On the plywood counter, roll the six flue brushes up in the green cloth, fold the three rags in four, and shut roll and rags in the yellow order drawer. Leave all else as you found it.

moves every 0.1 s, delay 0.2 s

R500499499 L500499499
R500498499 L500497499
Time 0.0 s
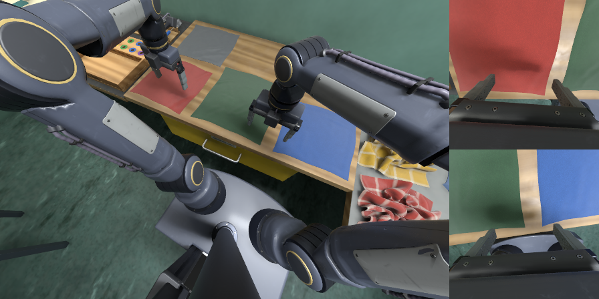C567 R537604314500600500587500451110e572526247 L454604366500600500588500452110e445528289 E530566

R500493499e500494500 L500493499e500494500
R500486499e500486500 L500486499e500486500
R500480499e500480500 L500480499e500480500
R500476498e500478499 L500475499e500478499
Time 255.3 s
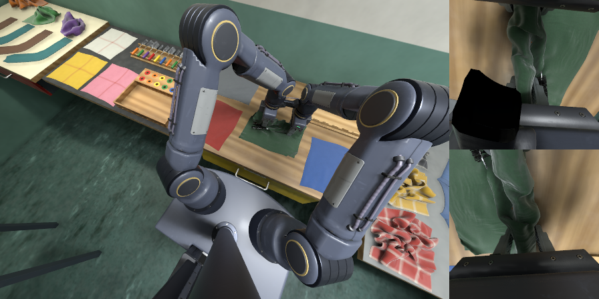C567 R580658347500600500527500596039e574548288 L550652354500600500473500404024e496543327 E530566

hold
R499500499501500500497 L500499499500500500497
hold
R500499500500500500497
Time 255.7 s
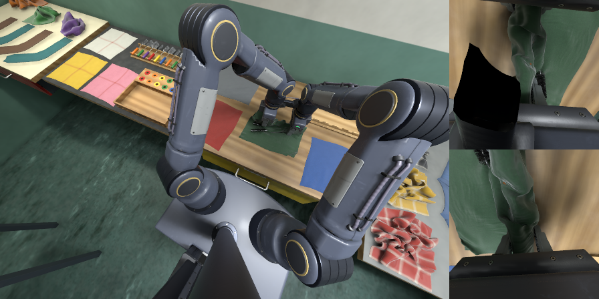C567 R580658347500600500527500596034e574548288 L550652354500600500473500404021e496543327 E530566

hold
hold
hold
R500500501500500500532 L499500499
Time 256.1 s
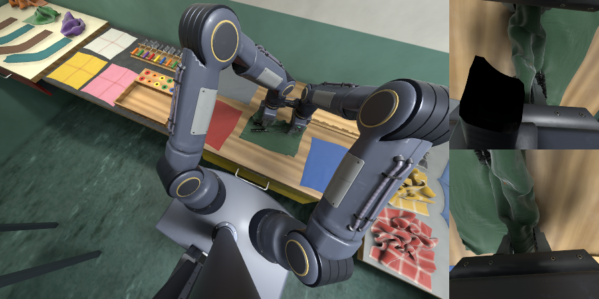C567 R580658347500600500526500596034e574548288 L550652354500600500474500404021e496543327 E530566

R500500502 L498499499501501500500
R501500503 L497498498503501499500
R501500504 L498497496506500498500
L498497494510500498496
R500499500 L498496492513501497508
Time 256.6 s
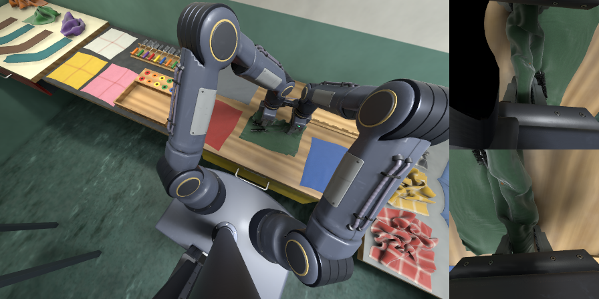C567 R580658349500600500526500597051e574549289 L549652354501600504474504404021e495541325 E530566

L496496489515501496500
L496496487516500495500
L496498486516500496500
L496499486516501496508
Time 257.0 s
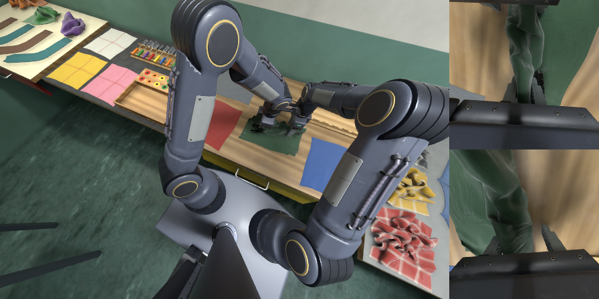C567 R580658349500600500526500596066e574549289 L548650350506597525475525407023e496535313 E530566

L496502486516501496500
L496504487516501496508
L497507489516501496508
L498508492514501496508
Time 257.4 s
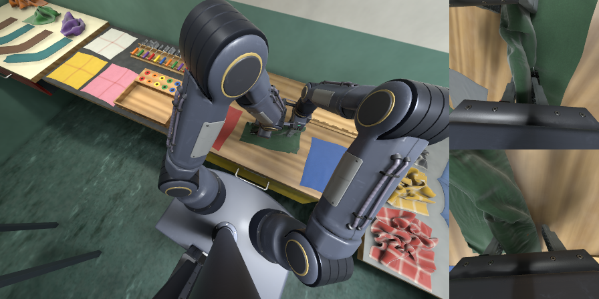C567 R580658349500600500526500596066e574549289 L547651345512588546478547415026e507533293 E530566

L498509495511501498508
L499510498508501499500
L499510501505501499508
L500511501503502499500
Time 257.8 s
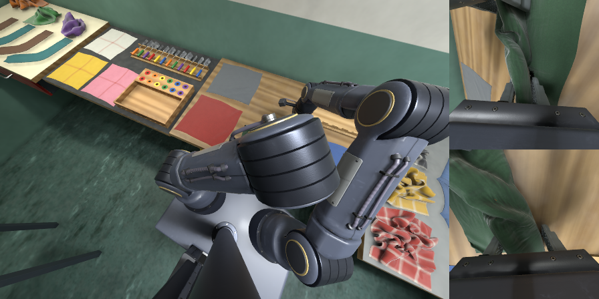C567 R580658349500600500526500596066e574549290 L546653343515578560480562424028e524546262 E530566

L500510502
L499507501500501501508
hold
hold
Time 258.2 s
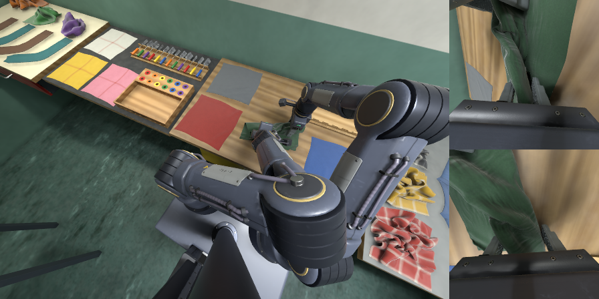C567 R580658349500600500526500596066e574550290 L546655343517576563480565427030e529554252 E530566

hold
L501501504499501501540
L501497507499501501540
L501498508497501501540
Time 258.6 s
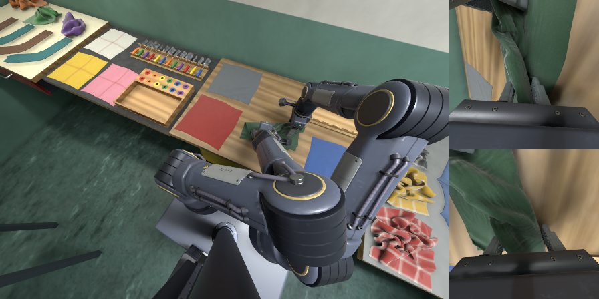C567 R580658350500600500526500596066e574549290 L546654344517576563480565427041e529553254 E530566

L501500508495500502540
L502502510491500503538
L504501514490500503500
L504502515488500503500
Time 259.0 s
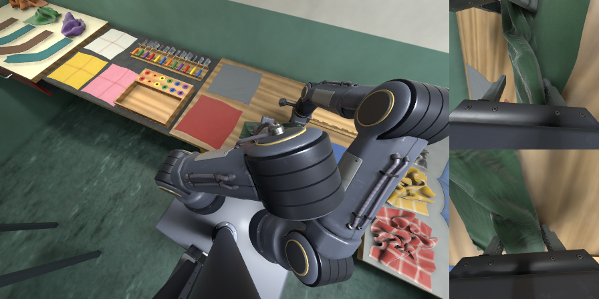C567 R580658350500600500526500596066e574549290 L547652348515580557478559423079e519540274 E530566

L504504513488500504500
L502507510487500504500
L502507507487500504500
L501507505487500503500
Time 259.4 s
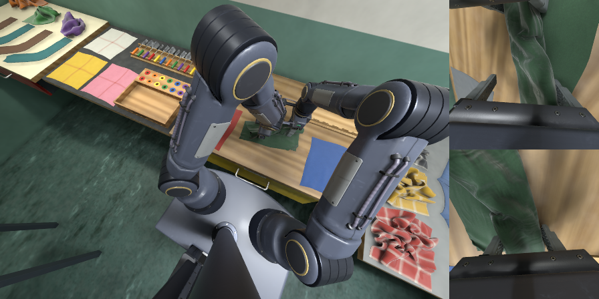C567 R580658349500600500526500596066e574549289 L549652352511590541475543413105e503535305 E530566

L500507503487500503500
L500508502487500504500
L500508501487500504500
L500507501487500503500
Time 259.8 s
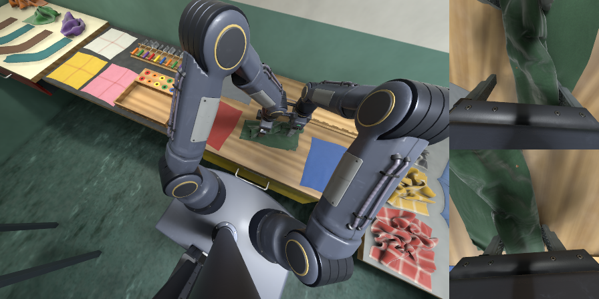C567 R580658349500600500526500596066e574549289 L549655353506597523474523406105e498539320 E530566

L500506501488500503500
L500505500491500502500
L500504499493500502500
L500502499495500501500
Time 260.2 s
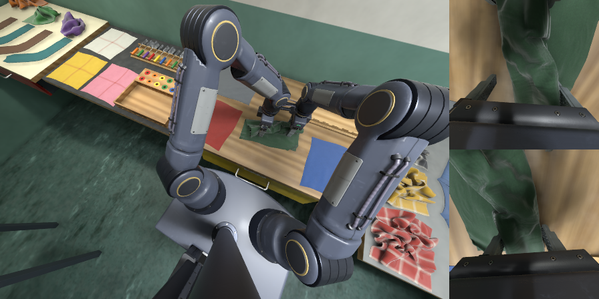C567 R580658349500600500526500596066e574549289 L549658354501600506473506404105e496545329 E530566

L500501500497500501500
hold
L500500499
hold
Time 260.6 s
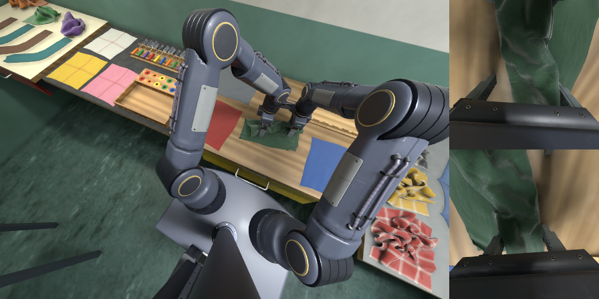C567 R580658349500600500526500596066e574549289 L549659354500600500473500404105e496547332 E530566

hold
R500495499500500500510 L499495499
R500489499 L499489499
R499481499 L500481498
R500476499 L499474498
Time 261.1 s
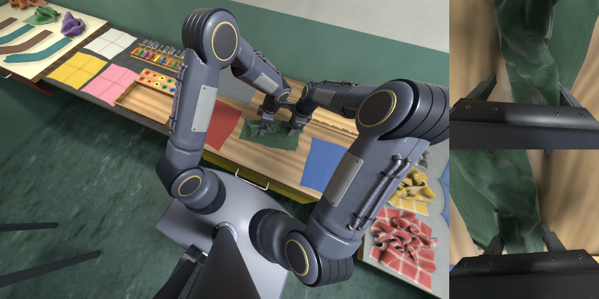C567 R580656349500600500526500596066e574548288 L549657354500600500473500404105e495546331 E530566

R503469497 L495468497
R507468495 L488467496
R512475493 L478474494
R517485492 L470484494
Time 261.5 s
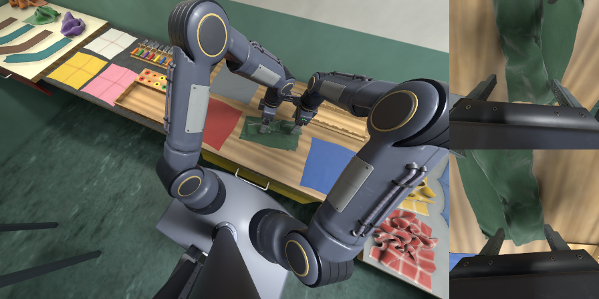C567 R582645348500600500526500596076e575543282 L547645353500600501473501404105e488540327 E530566

R517492492 L471492494
R514494493 L476495495
R509496494 L483496496
R506497496 L489497497
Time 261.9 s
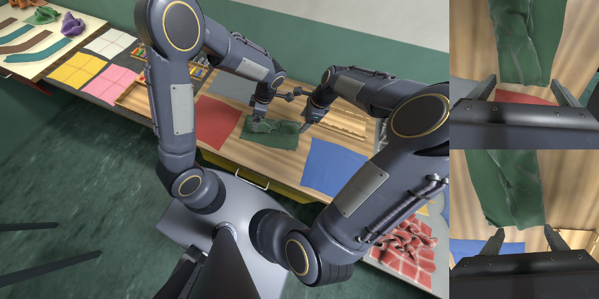C567 R588640345500600500526500596076e578541279 L536640351500600501473501404105e478536322 E530566

R503498498 L495498498
hold
hold
hold
